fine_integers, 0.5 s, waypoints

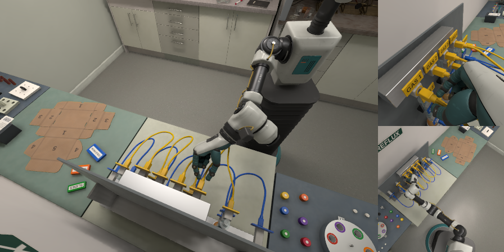R 636 -504 1161, 66 -9 -74, -13 -99 0, 4, tips 15 33 124, 15 61 125, 6 43 74, -10 40 66, -21 39 59. Base. Camera 809 -524 1679, -57 -5 -82, -3 100 -4
63610,-50387,116074,28796,-1924,11059,380,1488,3331,12407,1540,6109,12545,600,4314,7388,-1005,4026,6590,-2118,3911,5909,0,0,0

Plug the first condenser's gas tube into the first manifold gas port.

64401,-50509,116110,28802,-1955,11059,0,1476,3771,12418,1614,5648,12550,583,4308,7394,-1005,4026,6691,-2078,3918,5921,-1,1,0
